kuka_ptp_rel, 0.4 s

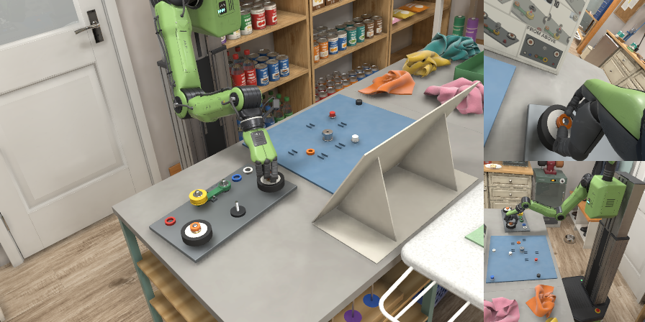R joints 22 17 93 -82 27, 587 -312 46, 0 0 -100, 87 -49 0, 10, tips 18 29 107, 18 63 108, 7 45 63, -10 43 56. Torso joints 697. Base. Camera 1329 -1000 760, -65 53 -54, 68 72 -12

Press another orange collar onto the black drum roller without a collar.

PTP_REL {A1 -0.11, A2 -0.14, A3 -0.97, A4 1.02, A5 0.00}
GRIP(0.0)
SET_thumb({thumb_x 0.1, thumb_y 6.2, thumb_z -2.2})
SET_index({index_x 0.6, index_y -5.5, index_z -3.0})
SET_ring({ring_x 0.0, ring_y 0.0, ring_z -0.3})
